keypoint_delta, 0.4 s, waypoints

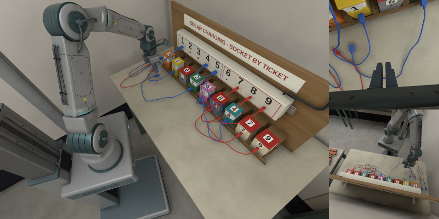R -113 626 742, 8 100 4, 38 0 -92, 6. Base. Camera 784, -8 80 59, 99 10 0

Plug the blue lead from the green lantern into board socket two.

R476595625502501502498500491 B500500500
